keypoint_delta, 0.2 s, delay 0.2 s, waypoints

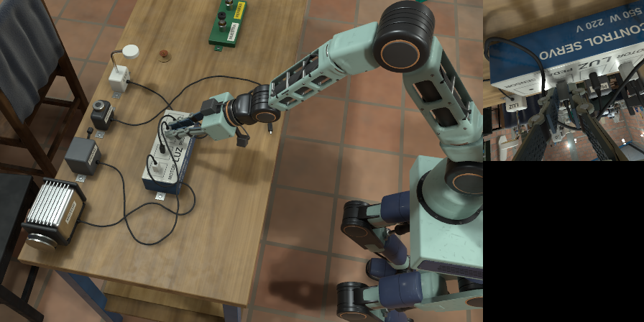R -176 1013 720, -81 57 15, -19 -1 -98, 17. Base. Camera 1107, 0 85 53, 100 1 0

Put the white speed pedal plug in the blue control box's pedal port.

R501521500500506482507506515 B500500500
